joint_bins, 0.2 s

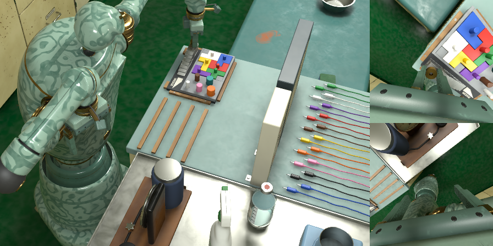R joints 170 67 -97 121 -111 164 -165, 296 -299 267, 0 0 -100, -37 -93 0, 110. L joints 101 98 -66 132 -124 131 -165, 344 417 66, 0 0 -100, 46 -89 0, 26. Torso joints 188. Base. Camera 830 -1051 1359, -22 62 -75, 93 35 2

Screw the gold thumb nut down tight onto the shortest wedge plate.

126 128 130 128 129 127 130 255 128 128 128 128 128 128 129 95 128 128 128 128
